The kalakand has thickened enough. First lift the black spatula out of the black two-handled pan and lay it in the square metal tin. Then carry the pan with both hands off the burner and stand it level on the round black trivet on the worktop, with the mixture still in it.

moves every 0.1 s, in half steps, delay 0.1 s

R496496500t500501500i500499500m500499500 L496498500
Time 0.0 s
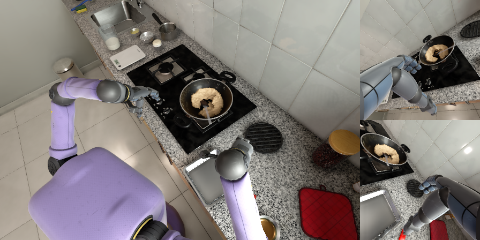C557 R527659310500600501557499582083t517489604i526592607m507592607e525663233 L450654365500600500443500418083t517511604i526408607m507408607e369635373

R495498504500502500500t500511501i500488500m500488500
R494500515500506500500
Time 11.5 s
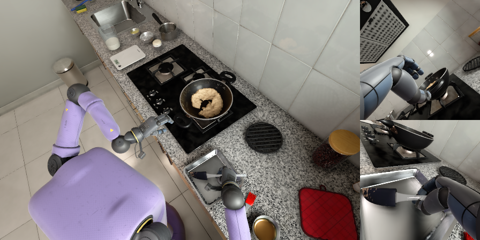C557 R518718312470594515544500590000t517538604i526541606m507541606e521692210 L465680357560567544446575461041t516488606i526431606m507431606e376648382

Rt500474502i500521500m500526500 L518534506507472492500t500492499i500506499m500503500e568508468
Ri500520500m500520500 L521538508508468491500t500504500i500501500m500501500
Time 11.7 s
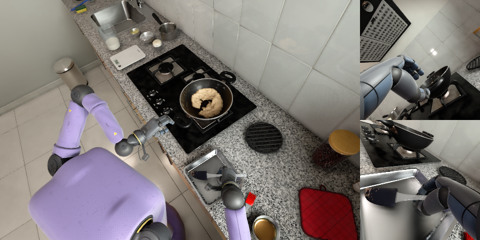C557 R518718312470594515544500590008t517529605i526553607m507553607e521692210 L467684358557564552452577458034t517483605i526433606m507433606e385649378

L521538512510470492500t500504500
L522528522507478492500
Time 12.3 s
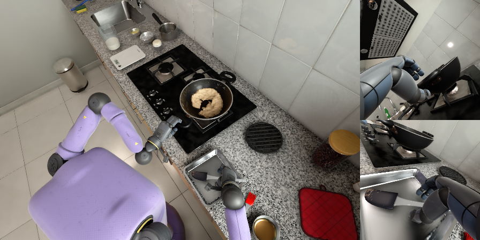C557 R518718312470594515544500590040t517512606i526568606m507568606e521692210 L474692364548557566466582454036t517485605i526434606m507434606e396655374

hold
hold
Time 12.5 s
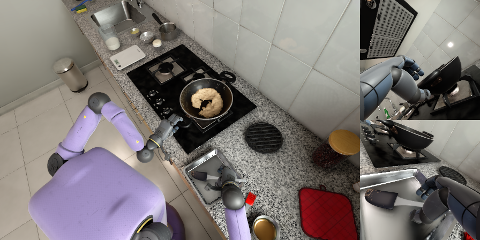C557 R518718312470594515544500590040t517512606i526568606m507568606e521692210 L475692366548557566466582454036t517486605i526434606m507434606e396656375

hold
R497492498t500499500i500501500m500501500 Lt500495500i500505500m500505500
R497488498
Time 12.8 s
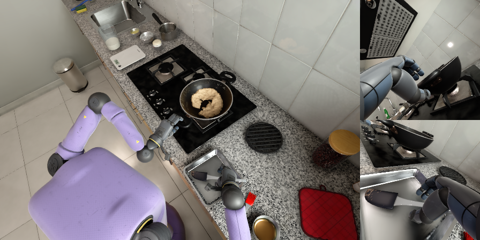C557 R518718312470594515544500590040t517512606i526568606m507568606e521692210 L475692366548557566466582454036t517486605i526434606m507434606e396656375

R497480501
R497472501 Lt500496500i500505500m500505500
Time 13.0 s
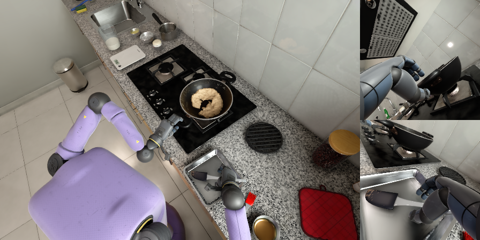C557 R518717311470594515544500590041t517512606i526569606m507569606e521692210 L475692366548557566466582454028t517482605i526438606m507438606e396656375

R497462501
R497456501503498499500 Lt500497500i500504500m500504500
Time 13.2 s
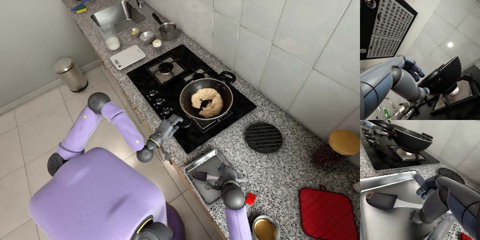C557 R518715311470594515544500590042t517512606i526569606m507569606e521692210 L475692366548557566466582454025t517481605i526440606m507440606e396656375

R498450503505492499500 Lt500497500i500504500m500504500
R501450510511486497500 Lt500496500i500504500m500504500
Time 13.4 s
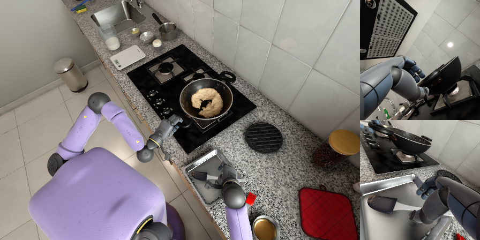C557 R518710312470594516544499590042t517512606i526569606m507569606e522691211 L475692366548557566466582454021t517479605i526442606m507442606e396656375

R502462515517480494500 Lt500496500i500504500m500504500
R501476517523474493500 Lt500501500i500504500m500504500
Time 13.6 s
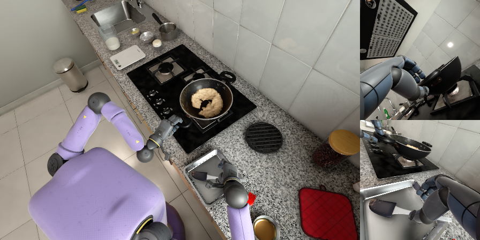C557 R518705313470594518539495592042t517512606i526569606m507569606e522690212 L475692366548557566466582454017t517478606i526445606m507445606e396656375

R501482517523472493500 Li500504500m500504500
R503484518525472494500 Li500505500m500499500
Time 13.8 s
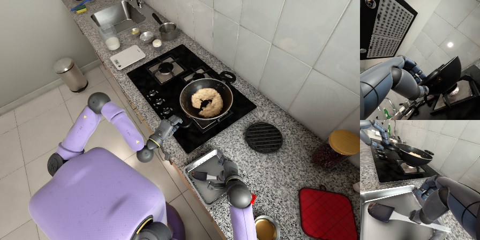C557 R518702315470593522530487594042t517512606i526569606m507569606e522690212 L475692366548557566466582454015t517477606i526447606m507447606e396656375

R505486519526472492500 Li500505500
R503486518526472492500 Li500506500
